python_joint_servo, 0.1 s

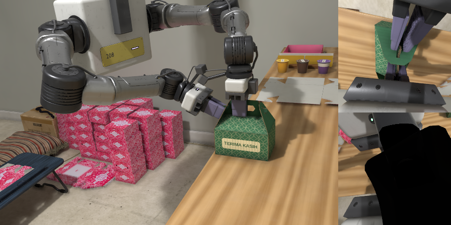R joints 80 34 -102 117 6 -66 -88, 563 -62 896, 86 26 -43, 29 -96 0, 9. L joints 93 0 -104 57 101 -80 -107, 619 -46 901, 0 0 -100, -29 96 0, 3. Torso joints 254. Base. Camera 1110 -820 1282, -65 66 -38, 73 67 -10
right.servo_j([1.389, 0.599, -1.787, 2.049, 0.110, -1.150, -1.533])
right.gripper.move(0.009)
left.servo_j([1.629, 0.000, -1.822, 1.002, 1.758, -1.393, -1.865])
left.gripper.move(0.003)
torso.move(0.254)
base.move(0.000, 0.000, 0.000)

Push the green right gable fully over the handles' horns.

right.servo_j([1.381, 0.601, -1.789, 2.058, 0.097, -1.159, -1.527])
right.gripper.move(0.010)
left.servo_j([1.629, 0.003, -1.824, 1.013, 1.755, -1.387, -1.857])
left.gripper.move(0.000)
